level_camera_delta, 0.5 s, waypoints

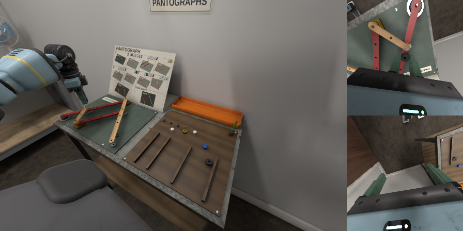R 301 186 5, 0 100 0, -83 0 57, 110. L -437 334 532, 1 100 0, -44 0 90, 22. Base. Head 34 39. Camera 414, 0 63 78, 100 0 0

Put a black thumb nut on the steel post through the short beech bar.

R500500500 L489513495500500500478 B500500500
